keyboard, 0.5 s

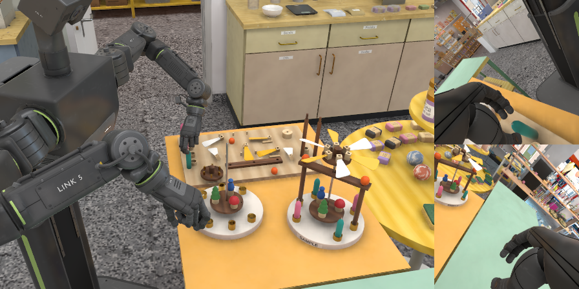R -64 575 588, 0 100 0, 100 0 -9, 30, tips 12 18 104, 20 61 105, 6 60 105, -8 34 55, -18 33 50. L -105 808 1189, 0 100 0, 30 0 96, 28, tips 12 -19 104, 20 -59 105, 6 -60 105, -8 -33 55, -18 -33 50. Base. Camera 909, 0 56 83, 100 1 0

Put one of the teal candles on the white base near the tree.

L> f17 e1
